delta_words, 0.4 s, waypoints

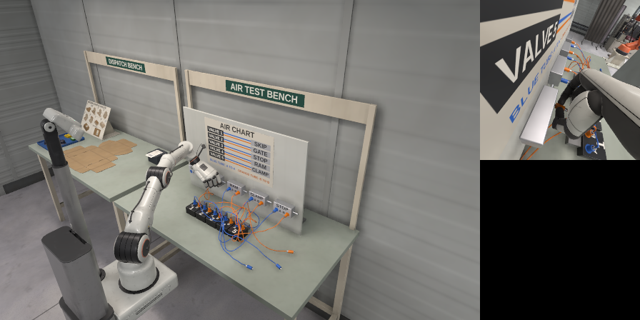R -175 1083 1737, 22 95 22, 70 0 -71, 0, tips 23 51 154, 26 79 156, 9 64 88, -14 62 79, -32 60 72. Base. Camera 2063, -1 46 89, 100 2 0

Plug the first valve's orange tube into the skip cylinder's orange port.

R right 4 down 1 away 5 tipaway 0t506521489i505479487m500500501r500500499l500500499 B500500500
